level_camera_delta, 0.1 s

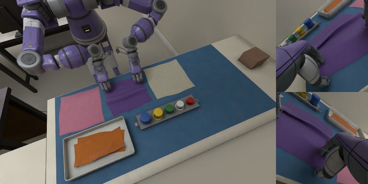R -247 659 483, 1 100 -1, 25 -1 -97, 40, tips 15 19 124, 21 75 125, 4 74 125, -12 75 122. L -74 659 527, 1 100 -1, -25 1 97, 40, tips 15 -19 124, 21 -74 125, 4 -74 125, -12 -75 122. Base. Camera 674, -7 84 53, 100 9 0

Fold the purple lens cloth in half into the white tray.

R500502500500500500494t500505500i500495500m500496500r500495500 L500502501501500500495t500495500i500504500m500505500r500505500 B500500500
